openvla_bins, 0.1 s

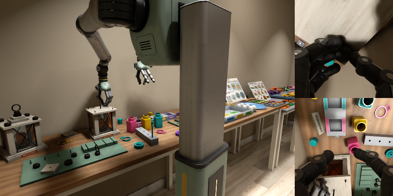R -38 -111 1161, 2 98 18, 61 13 -78, 29, tips 0 -24 145, 23 103 129, 0 23 146, -23 101 131. L -296 32 1147, 2 98 18, -95 -4 31, 18, tips 0 16 144, 23 -12 146, 0 -20 147, -23 -12 145. Base. Camera 426, -2 -98 -18

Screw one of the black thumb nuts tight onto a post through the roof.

128 128 128 128 128 128 60 128 128 128 128 128 128 128 128 128 128 128 128 128 128 128 130 170 136 7 128 128 128 128 128 128 128 129 128 128 129 128 128 128 128
